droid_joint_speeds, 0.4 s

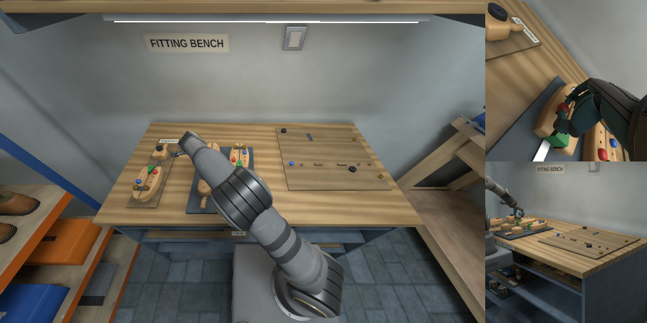R joints -62 40 -28 80 -13 37 53, 515 335 68, 1 -1 -100, 100 -1 1, 8, tips 15 24 90, 15 52 92, 6 38 53. Torso joints 474. Base. Head 0 49. Camera 17 160 622, 65 0 -76, 0 -100 0

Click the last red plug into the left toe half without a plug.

[0.01, -0.02, 0.02, 0.06, 0.01, -0.06, -0.02, 1.00, 0.000, 0.000, 0.000, 0.000, 0.000, 0.000, 0.000, 0.000, 0.000, 0.000, 0.000, 0.000, 0.000, 0.00, 0.00]
